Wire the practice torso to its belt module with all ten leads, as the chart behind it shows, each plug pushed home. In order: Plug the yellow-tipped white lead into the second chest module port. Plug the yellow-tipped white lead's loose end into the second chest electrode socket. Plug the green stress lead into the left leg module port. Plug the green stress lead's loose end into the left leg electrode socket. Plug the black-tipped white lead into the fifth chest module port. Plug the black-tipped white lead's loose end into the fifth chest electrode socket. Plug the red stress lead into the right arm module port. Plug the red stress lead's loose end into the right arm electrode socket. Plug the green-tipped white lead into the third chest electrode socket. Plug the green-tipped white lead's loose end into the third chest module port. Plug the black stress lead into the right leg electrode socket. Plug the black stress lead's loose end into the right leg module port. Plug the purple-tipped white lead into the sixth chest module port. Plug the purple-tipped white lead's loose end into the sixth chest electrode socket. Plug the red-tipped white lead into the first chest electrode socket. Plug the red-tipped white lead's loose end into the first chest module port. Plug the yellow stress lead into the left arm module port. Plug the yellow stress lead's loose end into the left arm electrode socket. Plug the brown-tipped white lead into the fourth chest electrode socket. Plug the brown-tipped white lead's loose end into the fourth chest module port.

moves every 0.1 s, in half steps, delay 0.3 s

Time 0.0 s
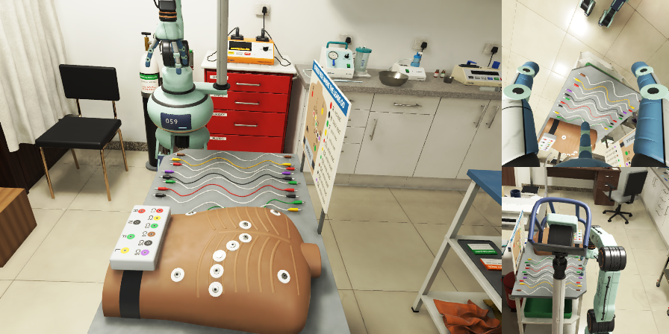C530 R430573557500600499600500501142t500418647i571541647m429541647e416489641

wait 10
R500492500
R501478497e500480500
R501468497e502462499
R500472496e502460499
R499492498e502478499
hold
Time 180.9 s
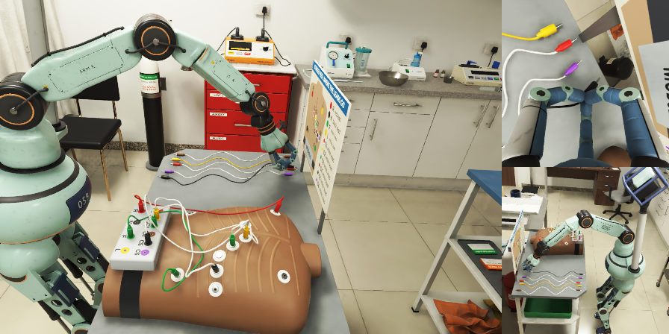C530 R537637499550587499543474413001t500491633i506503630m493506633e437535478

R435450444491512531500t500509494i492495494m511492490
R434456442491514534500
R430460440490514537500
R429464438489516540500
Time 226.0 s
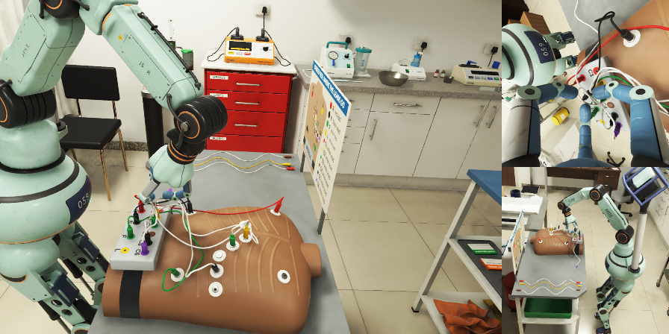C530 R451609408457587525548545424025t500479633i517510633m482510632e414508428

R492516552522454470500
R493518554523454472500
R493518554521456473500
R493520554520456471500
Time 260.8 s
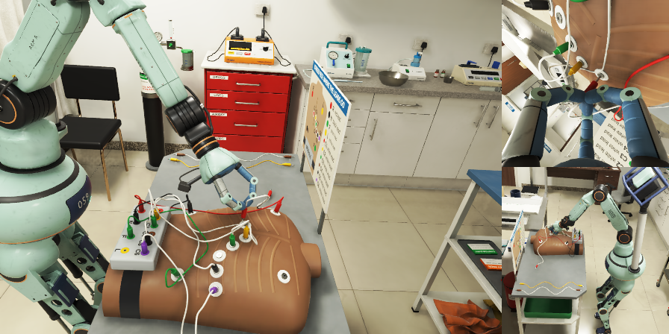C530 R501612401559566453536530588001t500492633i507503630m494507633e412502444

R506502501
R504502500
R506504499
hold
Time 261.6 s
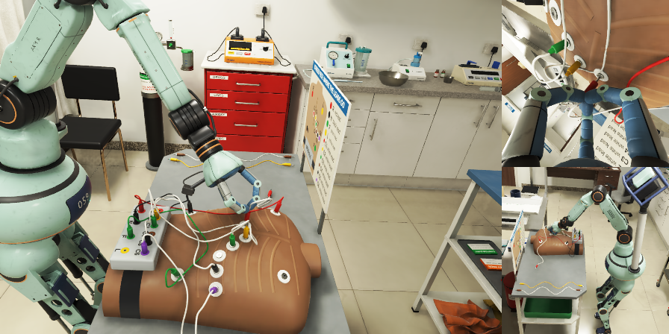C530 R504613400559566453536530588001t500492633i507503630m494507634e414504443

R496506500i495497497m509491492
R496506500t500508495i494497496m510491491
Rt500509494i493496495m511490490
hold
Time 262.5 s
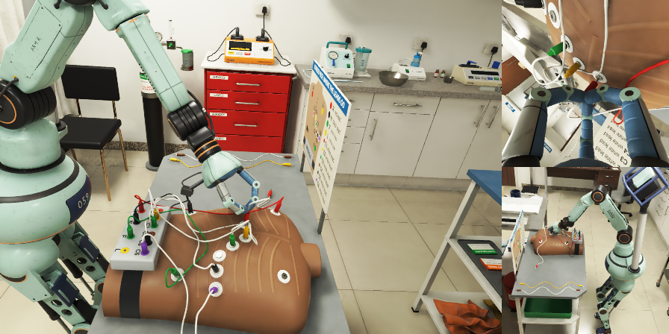C530 R503614400559565453536530588000t500492633i507503630m494507634e414504443

R500514500
R500516500
R500518500
R500520500
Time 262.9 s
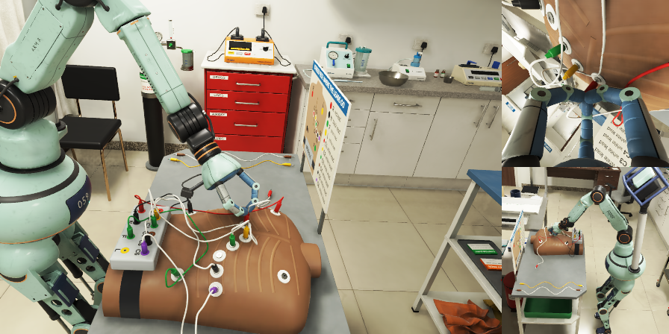C530 R503615400560565453536530588000t500492633i507503630m494507634e415505443

hold
hold
hold
R502506499500500500500t500507495i494497496m510492491
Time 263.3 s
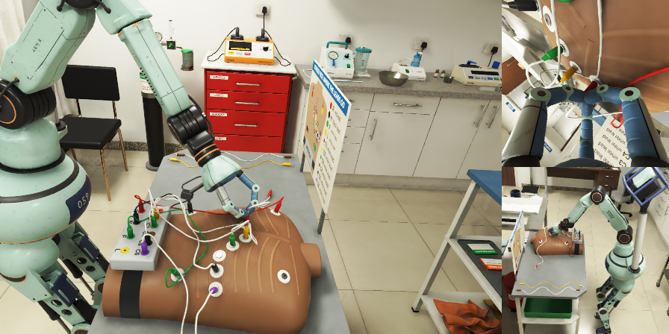C530 R503616400560565453536530588000t500492633i507503630m494507634e416506443

R503502501t500500497i501501499m501496495
R503500501t500491499i508506502m492502498
R501496502t500488501i511507503m488504500
R496480505t500489501i511507503m488505501
R494466513503502501500t500495501i507504502m493503501
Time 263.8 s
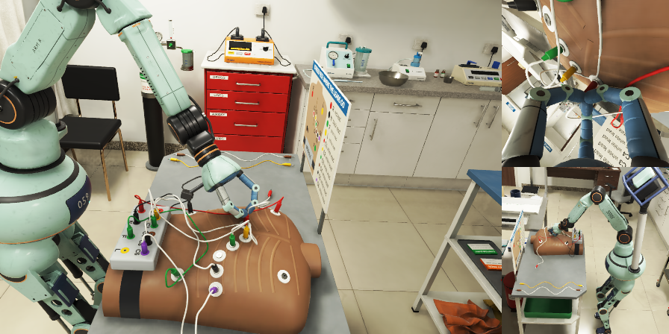C530 R503617400560565453536530588001t500491632i507503629m494506632e416506443

R495456526509506504500i502502501m498501500
R501454539517512508500
R508468551522514510500
R514484557527516509500i500499500
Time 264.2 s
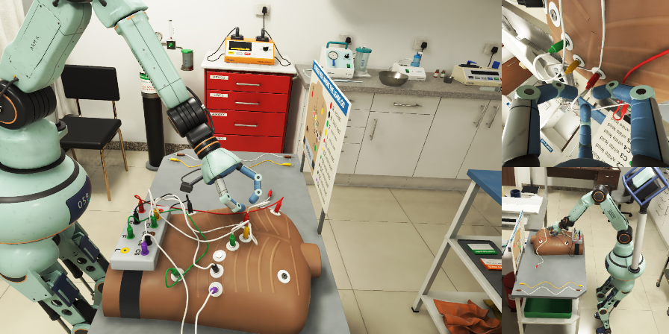C530 R502611402559566453537529588025t500479633i518510632m482510632e413503444

R516492556528516511500
R518500564532518513500
R521508569537522515500
R524516572543524516500
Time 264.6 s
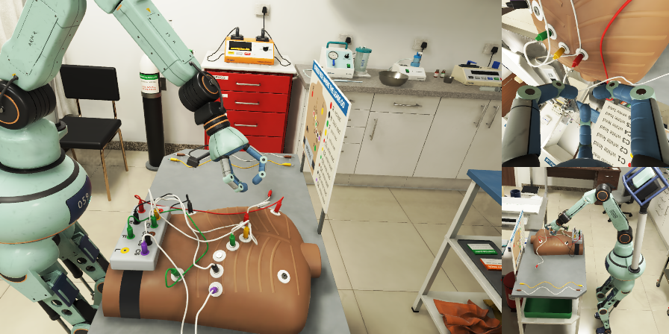C530 R504605414550577460546516587025t500479633i518510633m482510632e409499448

R525522571548526517500
R525526571548528517500
R526530569548528517500
R524534565547528518500
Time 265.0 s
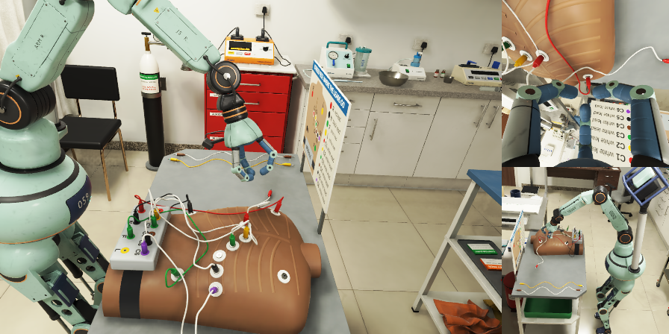C530 R509607429535591476559498581025t500479633i518510633m482510632e413502450

R523538561547526518500
R523546561548528517500
R523554561548528517500
R522562559545528517500
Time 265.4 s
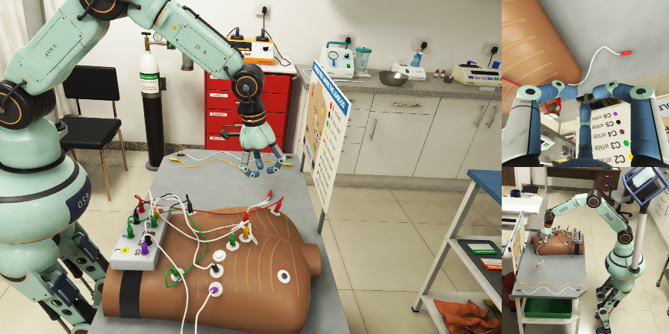C530 R514614445521598504576482563025t500479633i518510633m482510632e423511450

R520570556543526516500
R519574549536522513500
R515570540527518509500
R509564530518512506500
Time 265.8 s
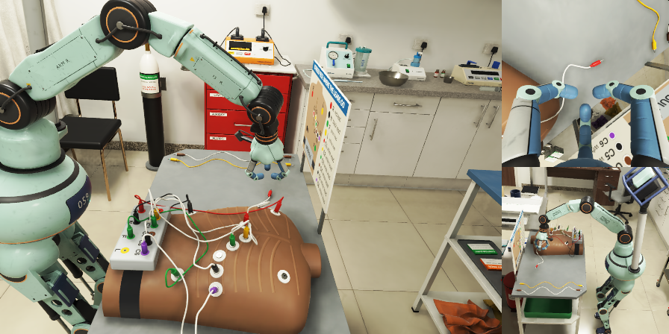C530 R519626459512593533589475538025t500479633i518510633m482510632e434525447

R504556521
R502546515
R502536511
R501524506
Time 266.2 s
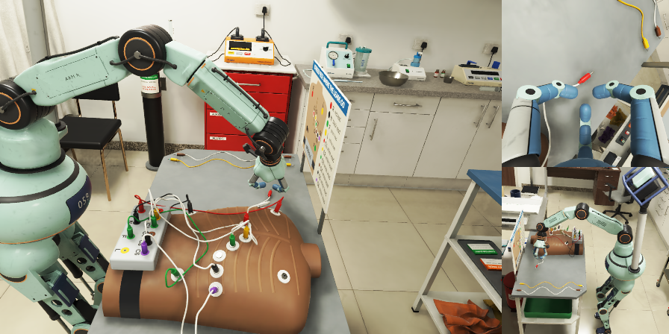C530 R522640468511587548594475524025t500479633i518510633m482510632e441538446

hold
hold
R499500498
hold
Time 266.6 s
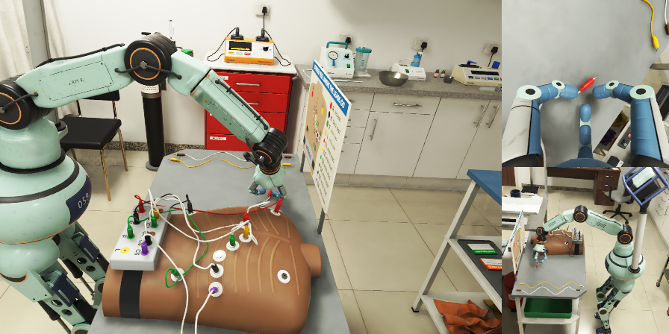C530 R523646470511587548594475524025t500479633i518510633m482510632e443544447

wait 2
R501508506
R505518511503500501500
R506522513
R504522510
R503518505
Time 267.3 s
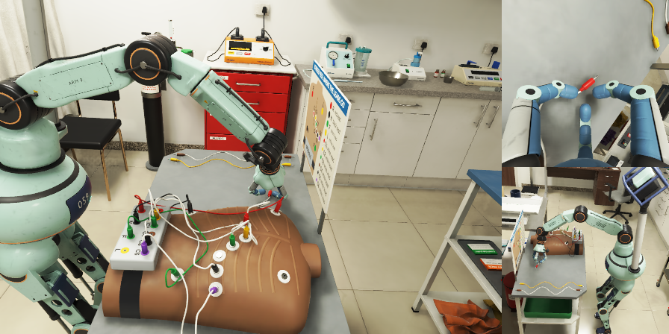C530 R523647471511587548594475524025t500479633i518510633m482510632e444544447

R501516502
hold
R500502500
hold
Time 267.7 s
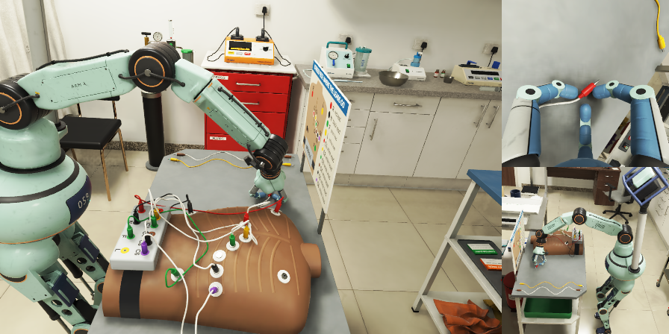C530 R523651473511586549594475523025t500479633i518510633m482510632e445548448

hold
R501504502t500505500i495498500m504498500
hold
R500506500i495498500
R500506500t500504500i495497499m504497500
R500508500i496497500
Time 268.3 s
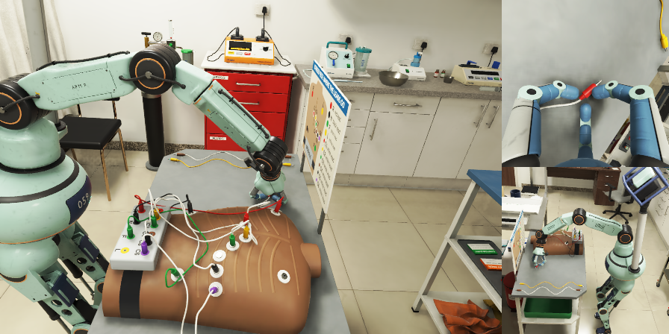C530 R524653473511586549594475523020t500482632i516509633m484510632e445549448

Rt500504500i500499500m504497500
R500508500t500504500m504498500
Rt500504500m504498500
Rt500499500m504498500
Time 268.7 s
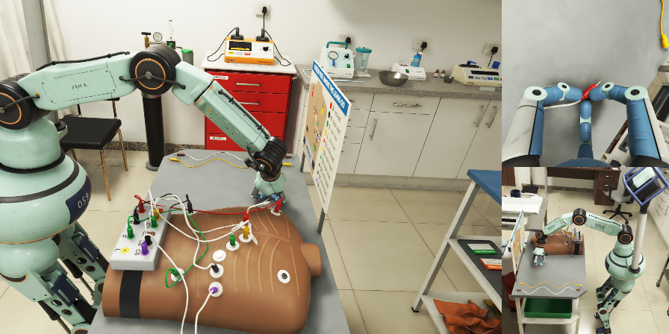C530 R524653473511586549594475523011t500487632i513507633m488507632e446549448

Ri500499500m502499500
Rt500502499i497498499m502498498
Rt500505498i495498497m504497496
hold
R501498502t500504498m504497497
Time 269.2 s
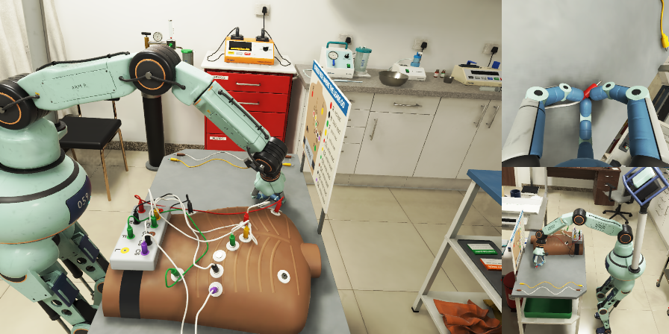C530 R524653473511586549594475523009t500488632i514507632m492505633e446550448

R503490501
R503480501i498499500
R500476500t500504498i498498499m505496496
R499476498i497498499
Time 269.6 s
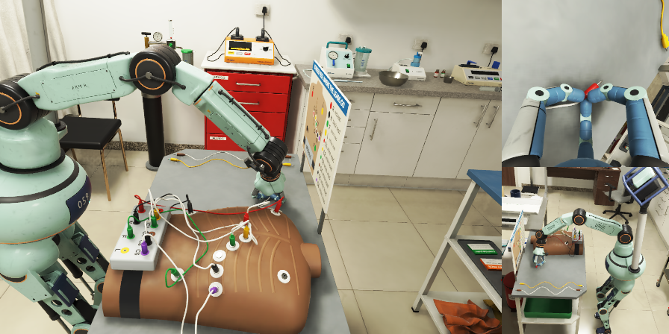C530 R524653473511586549594475523005t500490632i510506630m492505632e445549448

R500478500t500505497i496498498m507495495
R500480500t500506496i496498498
R500486500
Rt500505497i498499500
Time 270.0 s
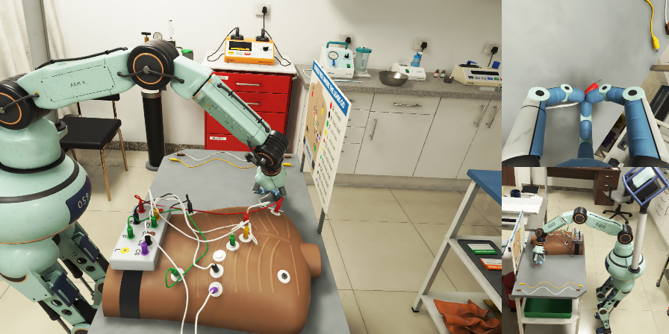C530 R524648473511586549594475523003t500490632i509505629m493506632e445546448

Ri497499499m507494494
Rt500505497
Rt500506497
hold
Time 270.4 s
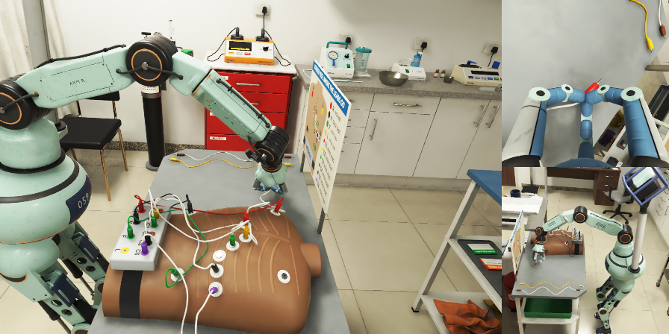C530 R524645473511586549594475523001t500491632i507504629m493506633e444544448

hold
R497480499
R492458495497500499500i497498498m508493493
R484440486491500501500
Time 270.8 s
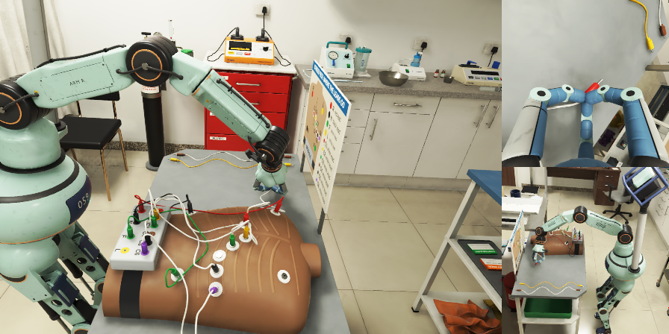C530 R524645473511586549594475523001t500492632i507504629m493507633e444545448

R476428480483500503500
R461424470474498504500t500506496i496498498m509492493
R450424461467498504500t500507495i495497497m510492492
R440424452461498505500t500508494i494497496m511491491
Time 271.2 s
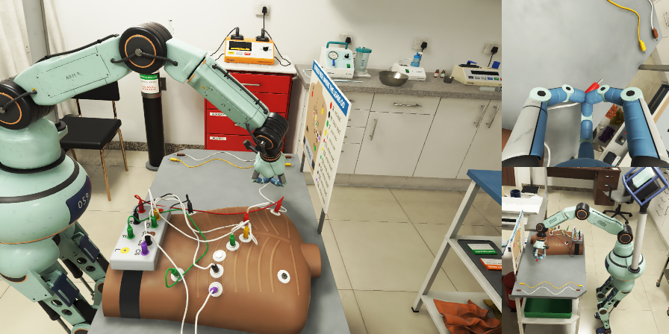C530 R521635471511589545594476524001t500492632i507504629m493507633e441537448

R433432449458498507500i494496495
R431442446453498508500
R430446444450500510500
R428452444449500508500
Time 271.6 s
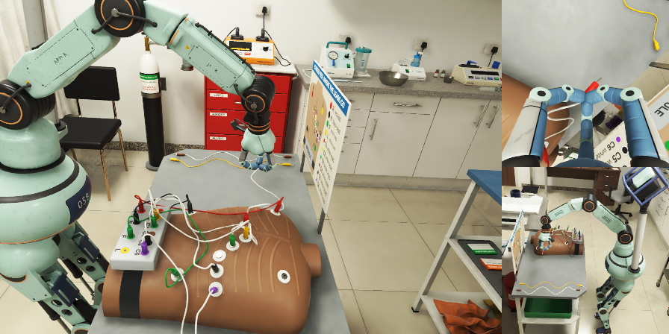C530 R510619461508597522594485530001t500492633i507504629m494507633e430519451

R427456442447498509500
R424460439447498509500
R422464438446500508500
R422468438449500508500
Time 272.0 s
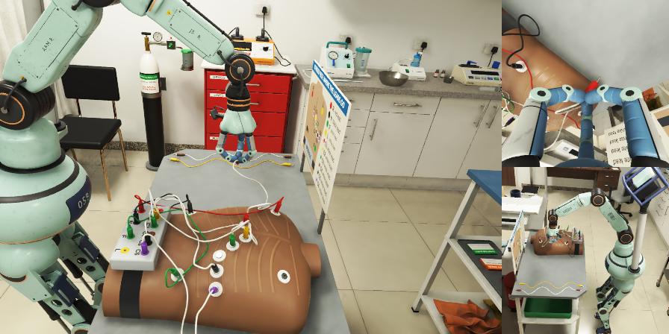C530 R494608448503599486594502533000t500492632i507503629m494507633e417505455

R423470437450498507500
R421474436453498508500
R421480436455500507500
R420488435459500506500
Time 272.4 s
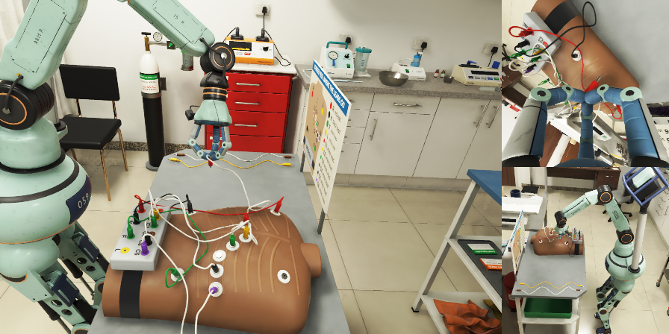C530 R477600433498587451594519530000t500492632i507503629m494507633e407498458

R423500437465500505500
R437524447474500504500
R454546463483500503500
R475558478t500507495i495498497m509492492
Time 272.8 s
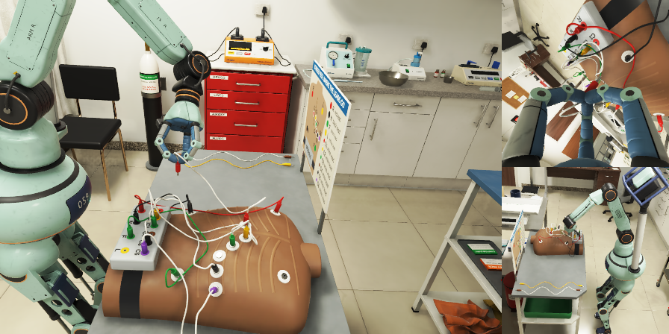C530 R459596418496568427592530523000t500492632i507503629m494507633e400494458

R490556492t500506496i496498498m508492493
R496546498
R500532500
R500516500
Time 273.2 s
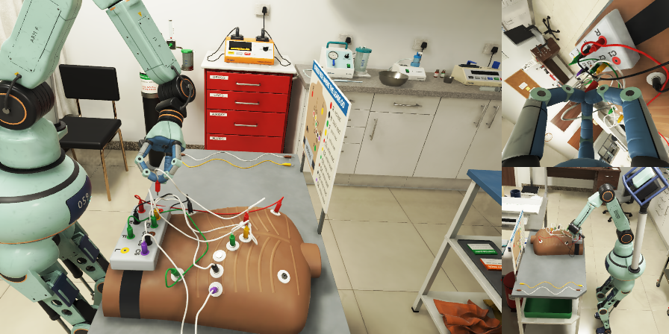C530 R451606411495560420592534520000t500492632i507503629m494507633e404496457

hold
hold
R500500500
hold
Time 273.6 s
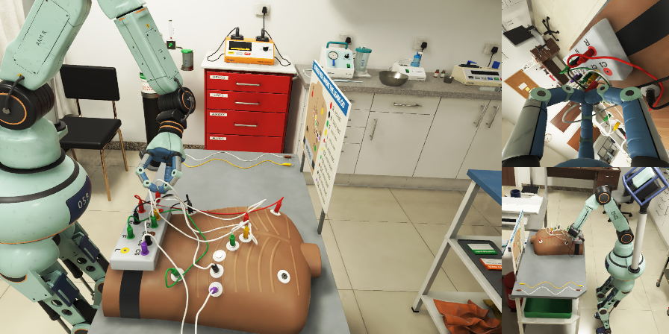C530 R450612411495560420592534520000t500492633i507503630m494506633e409499458

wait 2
R499502503
R499506506501500497500
R497508507500500496500
R497508507500500496500
R497506507501500494500
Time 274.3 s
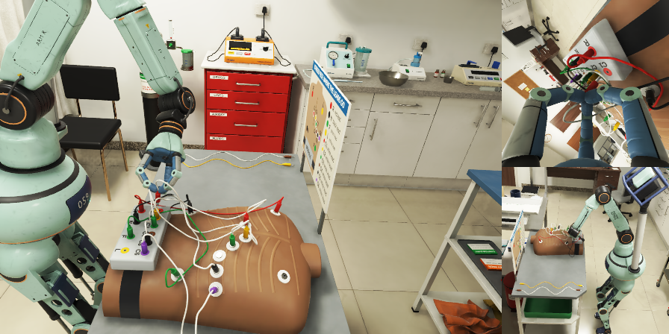C530 R450612411495560420592534520000t500492633i507503630m494506633e409499458

R497506507501500494500
R499506503
R502506499499500498500
R504504495
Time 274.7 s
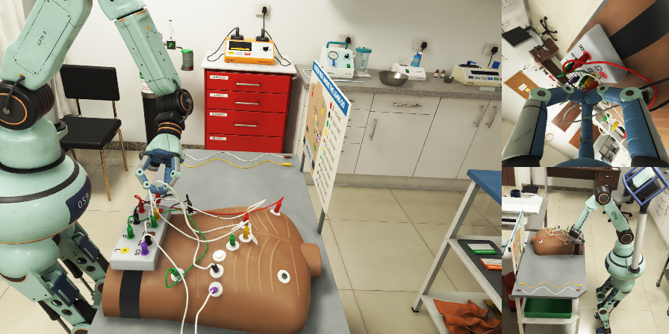C530 R450613412497560420593531520000t500492633i507503630m494506633e409500458

R503504493
R503504493
R501502494
R502502496
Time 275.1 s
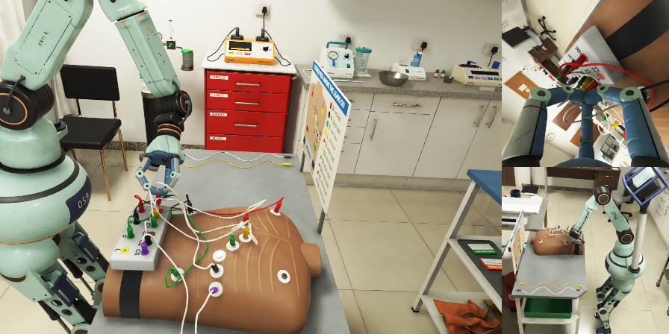C530 R450615412498560420594529520000t500492633i507503630m494506633e410500459

R502502496
R501504497
hold
R499504503
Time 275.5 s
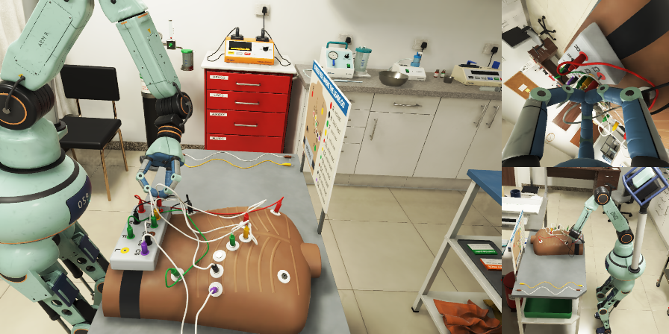C530 R451615411498560420594529520000t500492633i507503630m494506633e411501458

R499504503
R499504503
R498504504
R498504504t500508495i494498496m509492491
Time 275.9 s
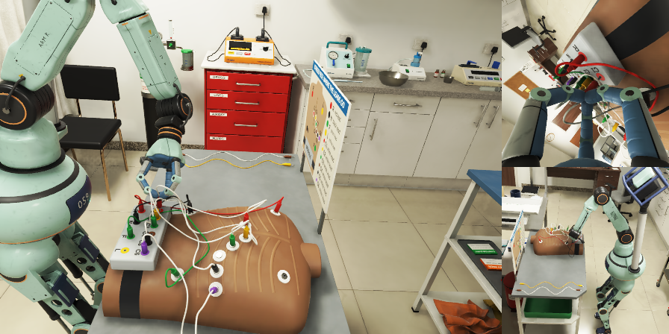C530 R451616411498560420594529520000t500492633i507503630m494506633e412501458

Ri494497495m511491490
Rt500509494i493497495
hold
hold
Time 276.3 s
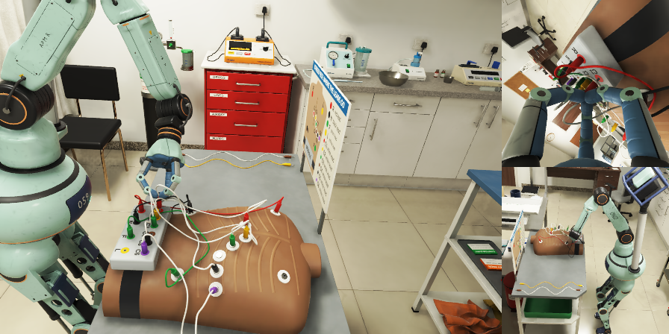C530 R450616412498560420594529520000t500492633i507503630m494506633e412501458

R500506500
R499510498
R501514497
R502512499
R500514500
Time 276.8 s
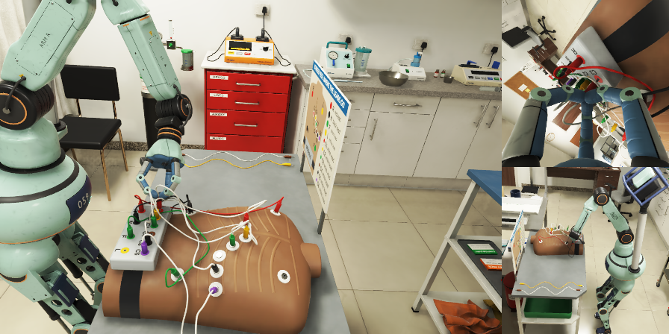C530 R450617412498560420594529520000t500492633i507503630m494506633e412502458

R499516498
R501514497
hold
hold
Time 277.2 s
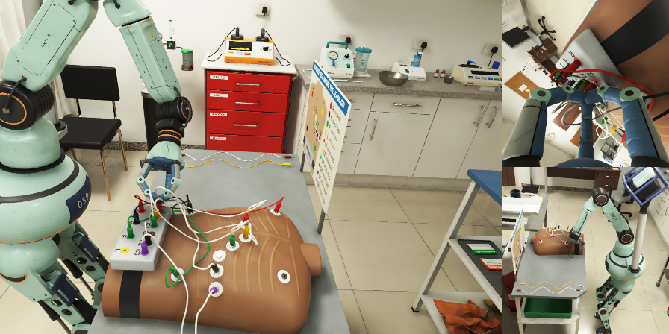C530 R450619412498560420594529520000t500492633i507503630m494506633e414503458

R502504499t500507495i495498496m510492491
R501500502t500500497i501501499m501497495
Rt500491500i508506502m492502498
R501498502497500499500t500488501i511507503m489504499
R504482510t500489501m488505501
